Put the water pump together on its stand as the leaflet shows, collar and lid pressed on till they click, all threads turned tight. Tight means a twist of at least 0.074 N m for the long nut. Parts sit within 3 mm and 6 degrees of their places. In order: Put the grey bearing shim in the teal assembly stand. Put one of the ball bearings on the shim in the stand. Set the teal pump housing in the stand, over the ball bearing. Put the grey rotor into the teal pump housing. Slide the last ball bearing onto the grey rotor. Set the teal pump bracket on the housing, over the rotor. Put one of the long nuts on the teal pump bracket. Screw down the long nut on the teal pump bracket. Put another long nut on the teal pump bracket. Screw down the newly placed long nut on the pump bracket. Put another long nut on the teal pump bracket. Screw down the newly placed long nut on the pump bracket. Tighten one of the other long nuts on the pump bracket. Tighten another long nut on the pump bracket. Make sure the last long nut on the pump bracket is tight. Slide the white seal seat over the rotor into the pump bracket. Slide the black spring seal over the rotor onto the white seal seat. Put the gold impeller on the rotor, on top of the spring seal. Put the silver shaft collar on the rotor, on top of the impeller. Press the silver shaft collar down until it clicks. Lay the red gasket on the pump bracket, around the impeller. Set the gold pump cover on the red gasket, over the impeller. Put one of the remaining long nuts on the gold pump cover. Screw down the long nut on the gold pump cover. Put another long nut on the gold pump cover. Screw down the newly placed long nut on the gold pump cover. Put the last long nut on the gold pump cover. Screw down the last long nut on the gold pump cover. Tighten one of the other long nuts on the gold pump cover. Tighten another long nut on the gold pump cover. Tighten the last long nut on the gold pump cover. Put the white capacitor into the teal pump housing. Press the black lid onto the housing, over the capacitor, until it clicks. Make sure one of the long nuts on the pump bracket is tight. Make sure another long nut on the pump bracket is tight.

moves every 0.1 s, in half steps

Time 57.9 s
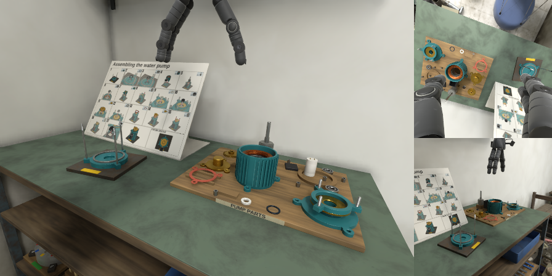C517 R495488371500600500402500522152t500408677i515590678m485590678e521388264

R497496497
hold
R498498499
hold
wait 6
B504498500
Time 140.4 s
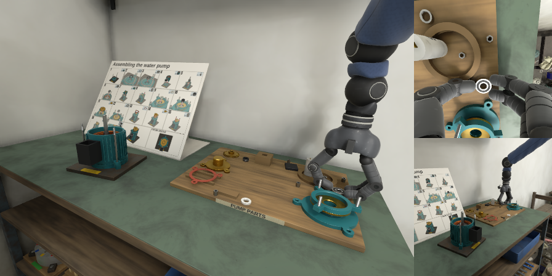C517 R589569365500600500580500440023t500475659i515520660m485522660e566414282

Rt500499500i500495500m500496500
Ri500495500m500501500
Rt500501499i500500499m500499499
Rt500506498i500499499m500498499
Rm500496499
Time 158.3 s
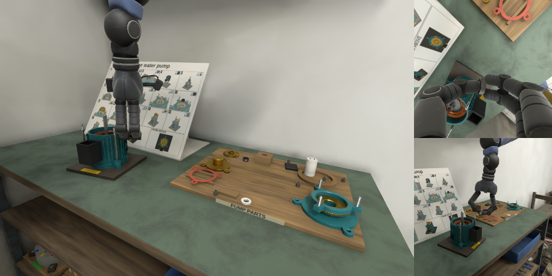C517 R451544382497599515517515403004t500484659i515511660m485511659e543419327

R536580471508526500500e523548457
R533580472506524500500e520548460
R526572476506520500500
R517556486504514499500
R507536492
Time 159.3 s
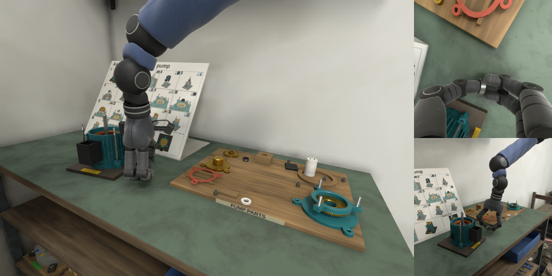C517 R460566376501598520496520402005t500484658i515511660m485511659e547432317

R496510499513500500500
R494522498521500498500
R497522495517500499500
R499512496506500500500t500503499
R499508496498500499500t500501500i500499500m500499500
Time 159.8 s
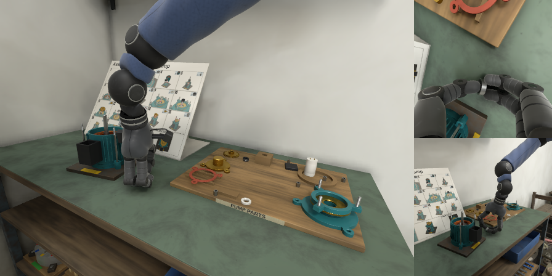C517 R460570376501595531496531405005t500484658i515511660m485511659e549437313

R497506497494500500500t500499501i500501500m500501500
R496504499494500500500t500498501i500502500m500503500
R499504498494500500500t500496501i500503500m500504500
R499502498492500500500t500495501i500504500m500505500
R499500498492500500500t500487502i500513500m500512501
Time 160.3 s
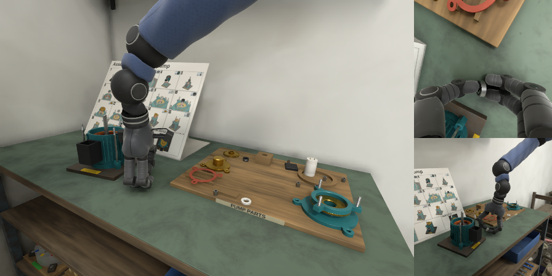C517 R460571376501597526496526403012t500480657i515514660m485515659e548436315

R498498499492500500500t500481502i500517500m500516501
R498496499494500500500t500486501
R496494499494500500500t500496500
R496494499494500500500t500502500m500503500
R496496501492500500500t500503500
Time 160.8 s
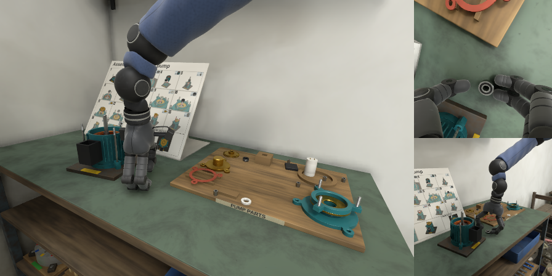C517 R460570376500598519496519402043t500465659i515531660m485531660e546435318

R498498499492500500500
R498496499494500500500
R498494499494500500500
R496486499492500500500e494486515
R493476496490500499500
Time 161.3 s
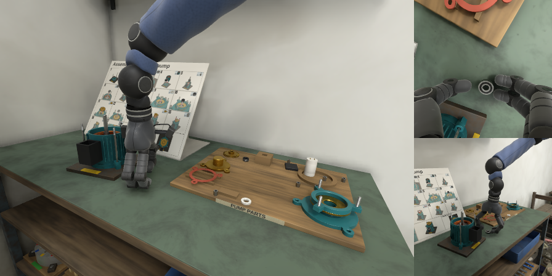C517 R460569376500599513496513401042t500467659i515531660m485532660e544433321

R489472495484500499500
R486474492477500500500
R489482495484500499500
hold
hold
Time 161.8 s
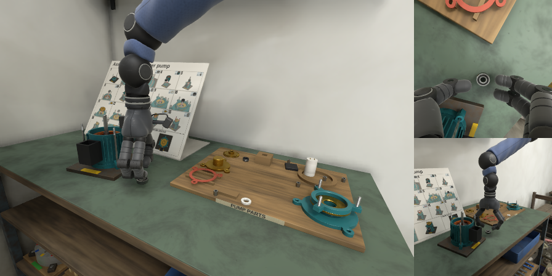C517 R458565375500600500496500400042t500467659i515531660m485532660e541430327

R501516498
R500532500
R498530499
R498518501500500500500
R496508499
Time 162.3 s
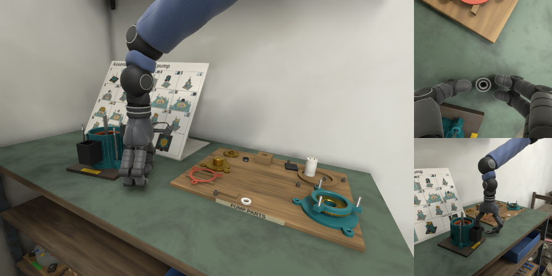C517 R458571375500600500496500400042t500467659i515531660m485532660e539434328

hold
hold
Rt500505500i500496500m500496500
Rt500506500i500495500m500495500
Ri500495500m500495500
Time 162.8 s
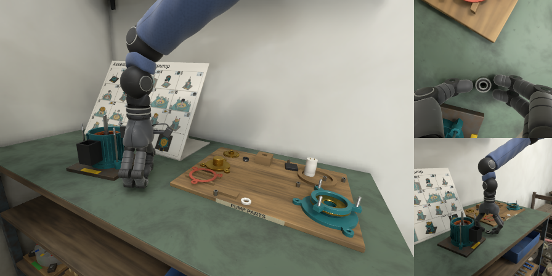C517 R458571375500600500496500400035t500470659i515528660m485529660e539434328

Rt500503500i500495500m500495500
Rt500502500i500495500m500495500
Rt500503499i500495500m500495500
Rt500503499i500495500m500495500
Rt500504500i500495500m500495500
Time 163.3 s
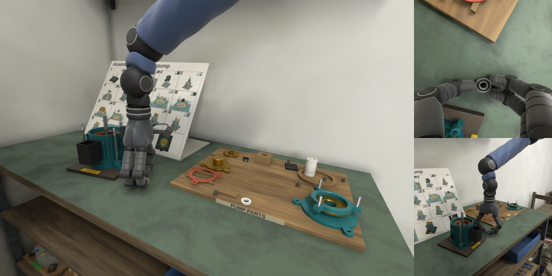C517 R458571375500600500496500400024t500475658i515521660m485521660e539434328

Ri500495500m500495500
Rt500500499i500499499m500499499
Rt500502498i500497498m500497498
Rt500505497i500495497m500495497
Rt500506497
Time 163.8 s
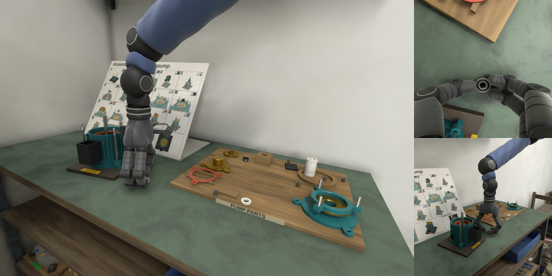C517 R458571375500600500496500400021t500476658i515519660m485520660e539434328

Rt500507497i500493497m500493497
hold
R499496498
R499492498
R498490499
R498486499
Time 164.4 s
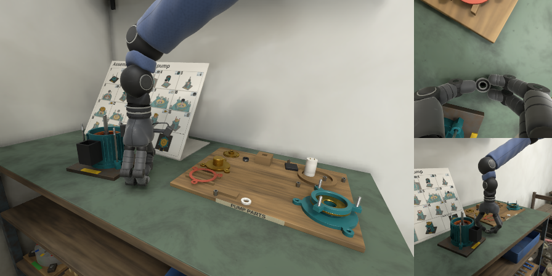C517 R458570375500600500496500400021t500476658i515519660m485520660e540434328

R499482498
R499476498
R499472498
R498470499e504480501
R498480499
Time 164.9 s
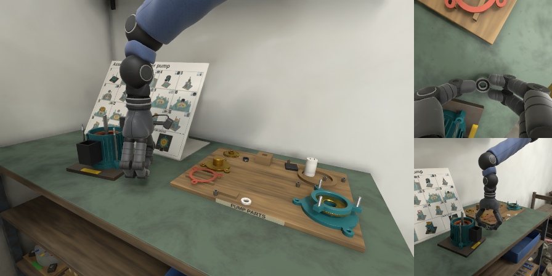C517 R458565375500600500496500400021t500476658i515519660m485520660e541430327

hold
hold
hold
R486468506
R473436513
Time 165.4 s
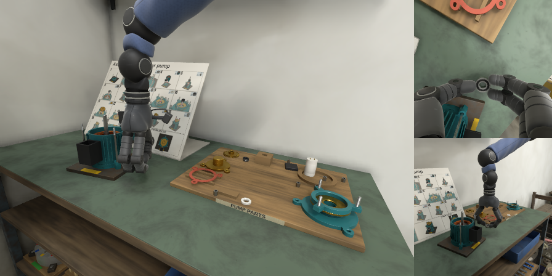C517 R456560376500600500496500400021t500476658i515519660m485520660e541428328

R463408520
R455394526e482444532
R444388534e470438543
R434394539498502499500e460446551
R421412548e447458559
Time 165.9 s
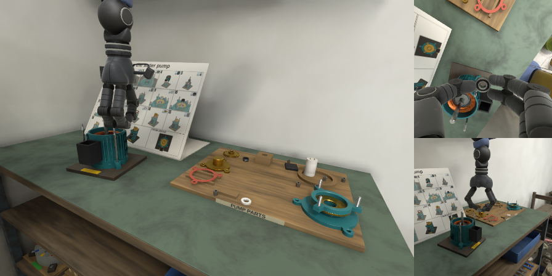C517 R442533385500600500495500400021t500476658i515519660m485520660e534414338

R409436554e426462574
R399462560
R401484558500502500500
R424500544
R452510528
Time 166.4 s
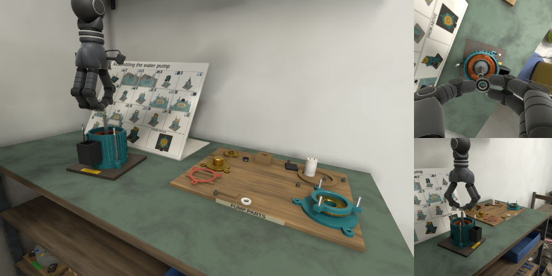C517 R420527399500600499494499400021t500476658i515519660m485520660e514410356

R478508512
Re472424519
Re477420514
Re477420514
Re476420516
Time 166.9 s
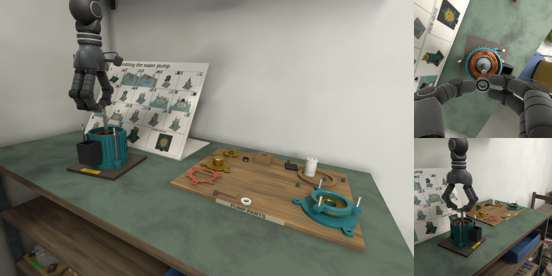C517 R418528400500600500494500400021t500476658i515519660m485520660e511411358

Re476420516
hold
hold
R518502495e510482495
R536506492e522466488
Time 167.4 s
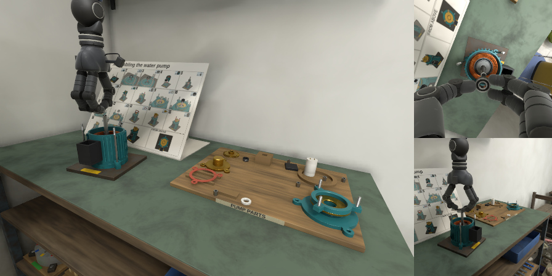C517 R421529400500600500494500400021t500476658i515519660m485520660e512409358

R529502494e520476487
hold
R498498499
hold
hold
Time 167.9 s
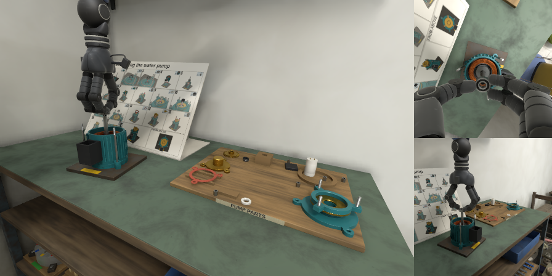C517 R423529400500600500494500400021t500476658i515519660m485520660e514406356

hold
R497500497
R496502499
R498504499
R498504499
R497506497
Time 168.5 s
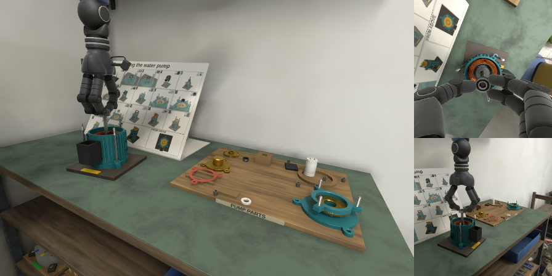C517 R423531400500600500494500400021t500476658i515519660m485520660e514407356

R497506497
hold
hold
hold
R498516499
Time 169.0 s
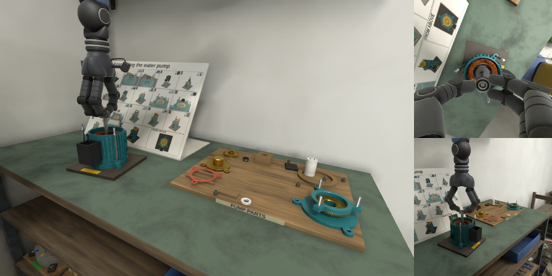C517 R423532400500600500494500400021t500476658i515519660m485520660e514408356

R498536499
R497544497
R499540498
R499530498
R497518497
